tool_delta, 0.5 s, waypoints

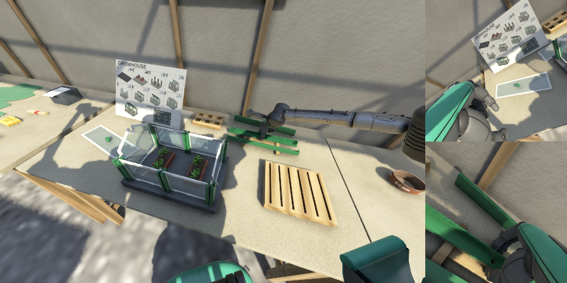R 266 471 537, 0 100 -1, 30 1 95, 20, tips 15 28 124, 24 63 126, 7 63 125, -10 40 60, -21 40 54. L -541 177 254, 0 100 0, -10 0 -99, 19, tips 15 -23 124, 15 -70 125, 7 -44 74, -10 -40 66, -21 -39 59. Base. Head -14 37. Camera 495, 2 69 72, 100 -3 0

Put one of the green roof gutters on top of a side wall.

R519488469499501500486t501512497i499494498m500495498r499502496l500501497 L500500501500500500499t500500499i500500500m500501499r500500500l501501500 B500500500
